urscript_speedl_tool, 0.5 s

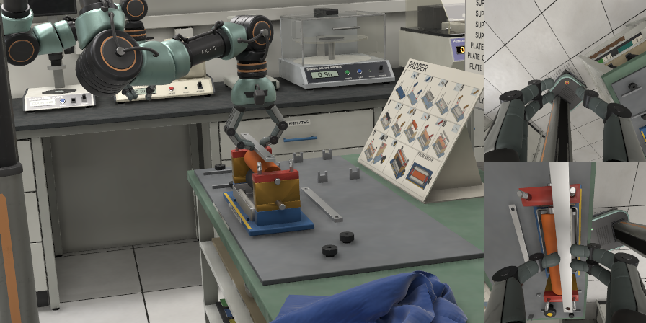R 10 353 1603, 0 100 0, -98 0 -20, 12, tips 0 -15 129, 12 14 130, -12 14 130. L -298 314 2200, 0 100 0, 91 0 -42, 32, tips 0 25 146, 12 -24 147, -12 -24 147. Base. Camera 1332, -1 23 97, 100 5 0

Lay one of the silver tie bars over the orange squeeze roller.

speedl(in_tool([-0.057, 0.023, 0.010, 0.00, 0.00, 0.00]), a=5) # right
rq_move(255) # right
set_thumb([0.000, 0.000, 0.000]) # right
set_index([0.000, 0.000, 0.000]) # right
set_middle([0.000, 0.000, 0.000]) # right
speedl(in_tool([0.001, -0.002, 0.001, 0.00, 0.00, 0.00]), a=5) # left
rq_move(190) # left
set_thumb([0.000, 0.000, 0.000]) # left
set_index([0.000, 0.000, 0.000]) # left
set_middle([0.000, 0.000, 0.000]) # left
set_base([0.000, 0.000, 0.000])
